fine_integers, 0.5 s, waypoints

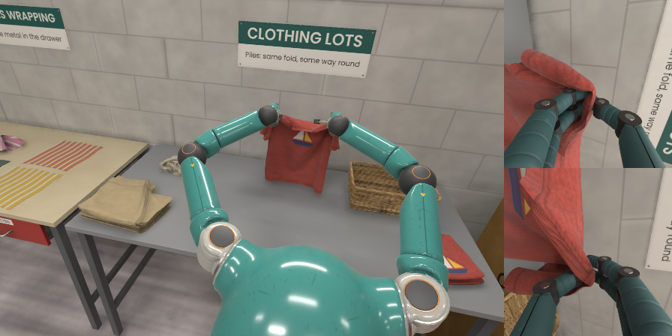R 788 20 366, 94 8 -34, 34 4 94, 0, tips 0 -6 146, 12 4 147, -12 5 147. L 767 265 372, 94 9 -33, 33 3 94, 0, tips 0 5 146, 12 -6 147, -12 -5 148. Base. Camera -399 9 828, 82 24 -52, 31 -95 4
78792,1999,36630,13924,15418,10716,0,0,-575,14570,1151,393,14697,-1152,533,14715,76661,26461,37235,13994,15350,10921,0,0,505,14625,1152,-628,14717,-1151,-520,14845,0,0,0

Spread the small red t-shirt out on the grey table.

73492,1457,31372,14668,16248,9994,35,0,2163,12879,1152,-1747,13507,-1151,-1668,13509,71312,25996,31884,14751,16249,10092,0,0,-2325,12807,1152,1558,13570,-1151,1888,13478,-5,18,0
